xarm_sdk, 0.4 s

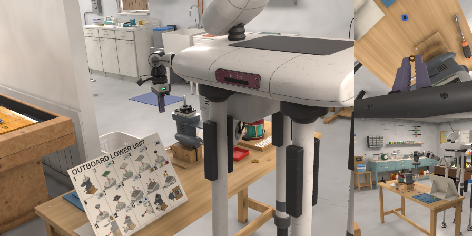R 732 -132 313, 1 1 -100, 94 -33 0, 9. Base. Camera -610 892 858, 73 -60 -33, -65 -75 -7
arm.set_servo_cartesian([731.8, -132.4, 312.7, 179.8, -0.4, 70.4])
arm.set_gripper_position(72)
base.move(0.0, 0.0, 0.0)

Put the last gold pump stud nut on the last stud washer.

arm.set_servo_cartesian([717.7, -236.1, 375.0, 179.9, -0.1, 73.6])
arm.set_gripper_position(53)
base.move(0.1, 0.0, 0.0)
